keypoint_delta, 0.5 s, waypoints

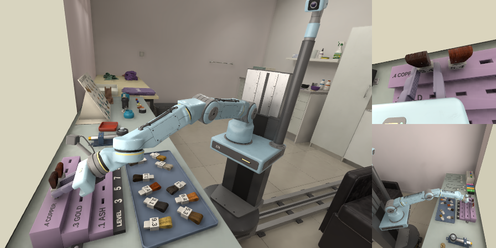R -299 343 388, -83 45 -33, -37 2 93, 28. Base. Camera 1215, 3 35 94, 100 -9 0

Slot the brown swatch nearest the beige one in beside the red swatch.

R500512500496501509503500491 B500500500
